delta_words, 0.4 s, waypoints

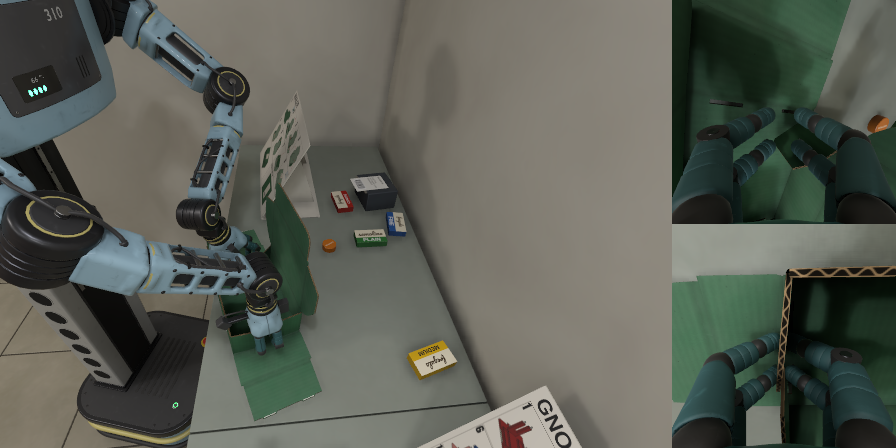R -102 709 401, 0 100 -2, -42 1 91, 0, tips 19 -9 128, 19 6 128, -19 7 128, -19 -7 128. L -184 676 607, 30 92 26, 68 -40 61, 17, tips 19 17 131, 19 -16 131, -19 -16 131, -19 15 131. Base. Camera 1524, 5 66 75, 100 -8 0

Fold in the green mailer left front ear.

R left 2 down 7 away 1 tipaway 0t500501499i500495498m500494498r500506498 L left 77 up 42 away 39 tipnear 8 cw 6 tipleft 12 close 17t500485494i500521490m500521490r500479489 B500500500
